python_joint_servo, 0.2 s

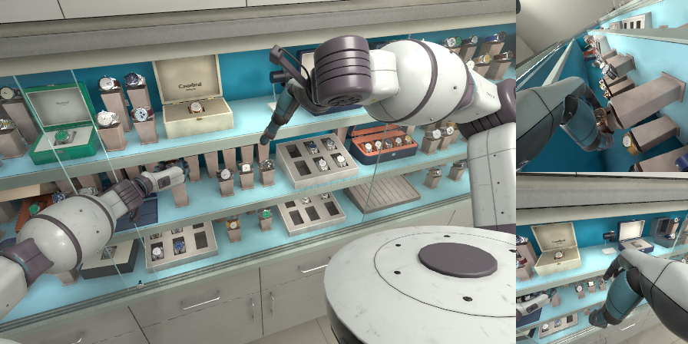R joints 147 34 -71 120 -101 104 -54, 569 16 1487, 37 43 -82, 83 -55 8, 53, tips 21 8 154, 21 108 155, 8 55 93. L joints -37 120 53 98 45 13 -30, 895 280 1234, 99 -10 -13, 10 100 0, 37, tips 22 -19 153, 22 -97 155, 9 -56 79. Torso joints 467. Camera 13 215 1768, 79 -23 -57, -30 -95 -4
right.servo_j([2.568, 0.588, -1.231, 2.089, -1.758, 1.821, -0.936])
right.gripper.move(0.053)
right.move_thumb(0.021, 0.008, 0.154)
right.move_index(0.021, 0.108, 0.155)
right.move_middle(0.008, 0.055, 0.093)
left.servo_j([-0.649, 2.088, 0.929, 1.709, 0.785, 0.228, -0.524])
left.gripper.move(0.037)
left.move_thumb(0.022, -0.019, 0.153)
left.move_index(0.022, -0.097, 0.155)
left.move_middle(0.009, -0.056, 0.079)
torso.move(0.467)

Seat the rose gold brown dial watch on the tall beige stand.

right.move_middle(0.008, 0.054, 0.092)
left.servo_j([-0.674, 2.079, 0.947, 1.713, 0.789, 0.227, -0.544])
left.gripper.move(0.022)
left.move_thumb(0.022, -0.037, 0.150)
left.move_index(0.024, -0.080, 0.152)
